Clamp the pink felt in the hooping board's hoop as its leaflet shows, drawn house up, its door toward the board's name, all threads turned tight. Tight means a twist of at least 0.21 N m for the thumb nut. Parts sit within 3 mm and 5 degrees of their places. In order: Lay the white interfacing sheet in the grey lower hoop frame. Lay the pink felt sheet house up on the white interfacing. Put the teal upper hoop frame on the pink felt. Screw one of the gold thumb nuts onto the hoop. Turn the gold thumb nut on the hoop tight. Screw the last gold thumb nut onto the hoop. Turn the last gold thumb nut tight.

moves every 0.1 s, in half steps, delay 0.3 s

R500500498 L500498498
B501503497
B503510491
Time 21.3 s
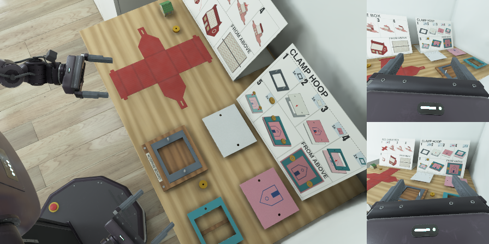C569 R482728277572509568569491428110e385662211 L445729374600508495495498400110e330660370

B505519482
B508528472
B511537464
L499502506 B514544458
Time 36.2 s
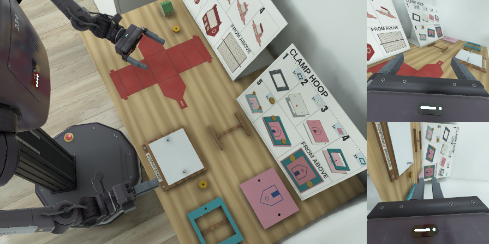C569 R482755298591514538505403525027e361693261 L478755409587508451451497413110e373686458

R536490498444500481500
R536492496442500484508
R538492496442500484500
R536494498442500484506
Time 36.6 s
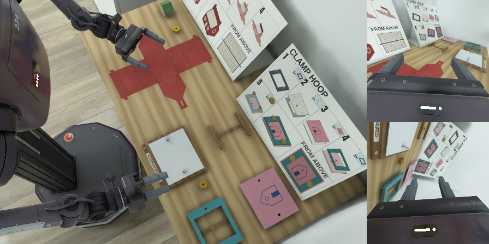C569 R491752298594515532491423563049e366696259 L478755409587508451451497413110e373686458

R538496498441500486500
R538498498441500488507
R538498498441498488500
R536500496441498490507
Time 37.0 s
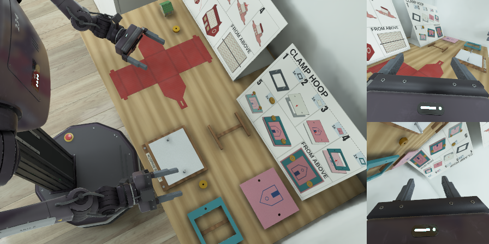C569 R499750298596515525483460590063e372700258 L478755409587508451451497413110e373686458

R536500496441500490500
R538500498441500490507
R540502497442498492500
R540504497440498494507
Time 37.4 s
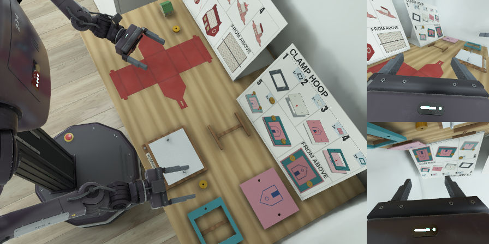C569 R508750297597517519480505598077e380704257 L478755409587508451451497413110e373686458

R538504498440498494500
R540506497440498494504
R542506497440498496500
R540508497441498498500
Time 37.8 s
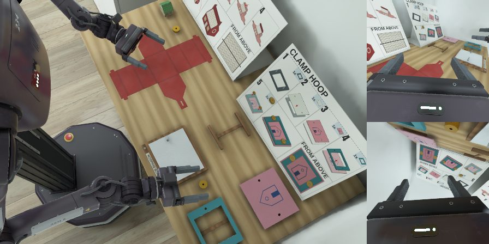C569 R518751297598518512481549585091e389708257 L478755409587508451451497413110e373686458

R542512497441498498500
R544514496441498498500
R546518498441498500500
R548524498443498502500
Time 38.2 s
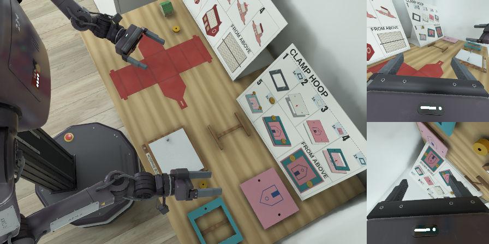C569 R527753297598518505482583553095e400711259 L478755409587508451451497413110e373686458

R546532496454498502500
R538534498466498502500
R520522499482498501500
hold
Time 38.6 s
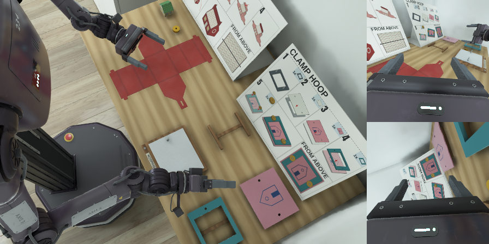C569 R538758296598519498481597512095e413713263 L478755409587508451451497413110e373686458

hold
hold
R510516498
R520530501
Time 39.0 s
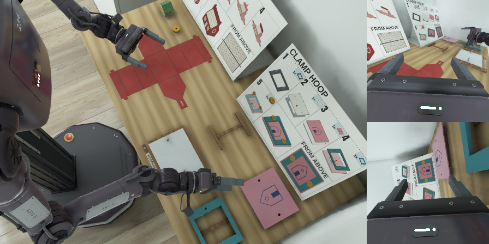C569 R542762296598519497481598500095e416714265 L478755409587508451451497413110e373686458

R523526502
R518516501
R516508497
R516504497
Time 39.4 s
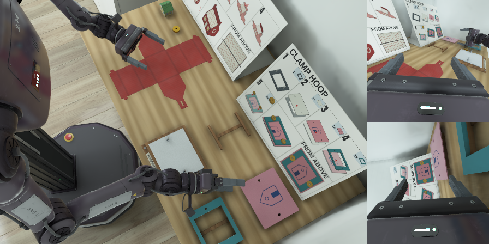C569 R545766296598519497481598501095e420714269 L478755409587508451451497413110e373686458

R518502497
R520498497
R520498497
R518498499
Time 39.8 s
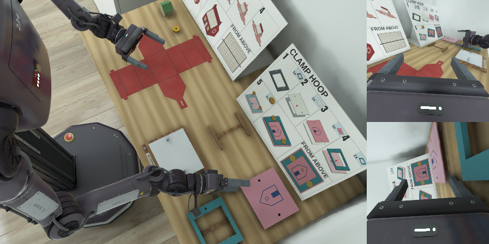C569 R549768296598519497481598501095e424714271 L478755409587508451451497413110e373686458

R510498498
hold
R498498498
R498498498500502498460
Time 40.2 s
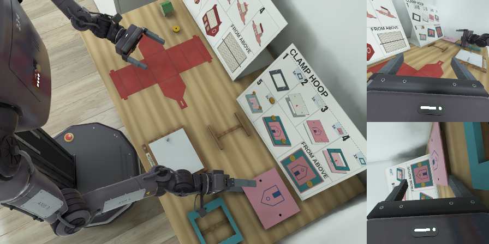C569 R554768296598519497481598501095e427714273 L478755409587508451451497413110e373686458

R498498498500502498460
R498498500500500500460
hold
R498500498
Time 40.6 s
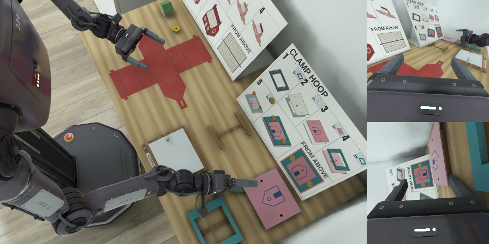C569 R554768296598519496481598501095e427714273 L478755409587508451451497413110e373686458

R498500498500500500460
R500498498500500500460
R500498498502500500460
R498498498502500500460
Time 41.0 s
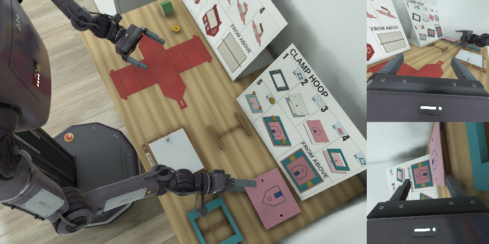C569 R554768296598519497481598501074e427714273 L478755409587508451451497413110e373686458

R498500498500500500466
hold
hold
hold
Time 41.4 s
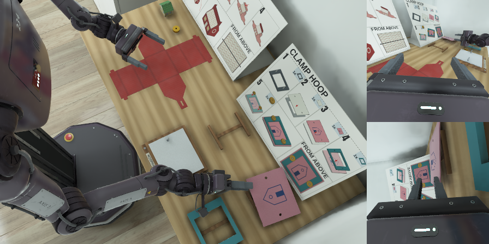C569 R554768296598519497481598501012e427714273 L478755409587508451451497413110e373686458

hold
R496498503500496500519
R493500505500494500539
R490502504500492498500
R492500503500492498540
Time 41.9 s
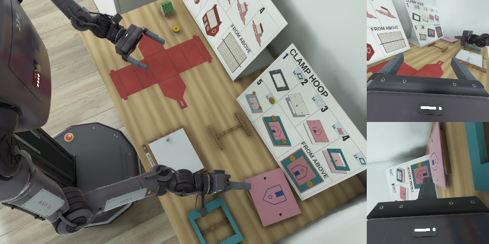C569 R554768296598519497481598501000e427714273 L478755409587508451451497413110e373686458

R494500503500492500540
R493500505500492500540
R493502505500492498540
R492502503500492498540
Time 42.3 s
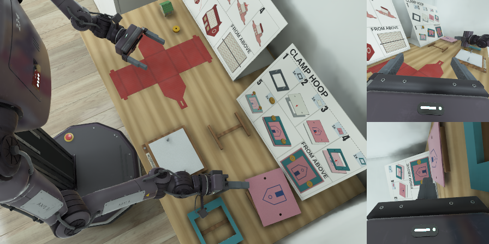C569 R553769297598518503482598499013e426714270 L478755409587508451451497413110e373686458

R494500501500496500533
hold
hold
R500500500
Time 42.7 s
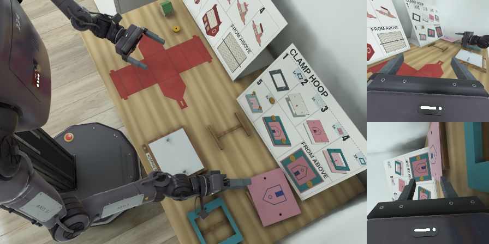C569 R551769298598518508482598498071e426713269 L478755409587508451451497413110e373686458

R506502499
R510504500
R512504500
R516502499
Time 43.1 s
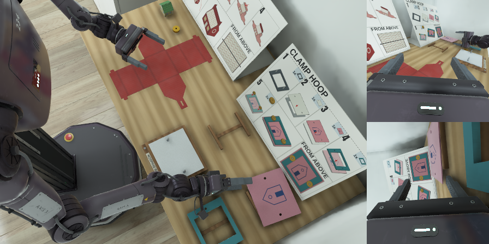C569 R552770299598518508482598498082e427713269 L478755409587508451451497413110e373686458

R518502499
R520502501
R520502501
R518502499
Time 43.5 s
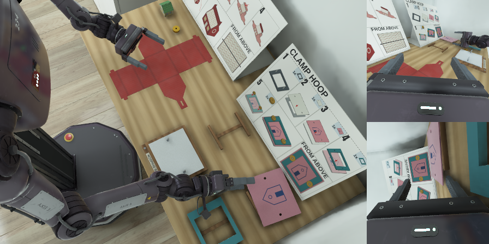C569 R554770299598518508482598498081e430713271 L477755409587507451451498413110e373686458

hold
hold
hold
R504502499
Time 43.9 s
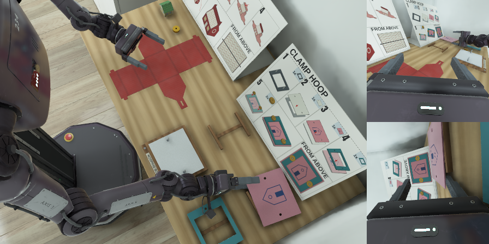C569 R558770299598518508482598498082e432712273 L477755409587508451451497413110e373686458

R508502499502500498483
hold
R506502499500500500461
hold
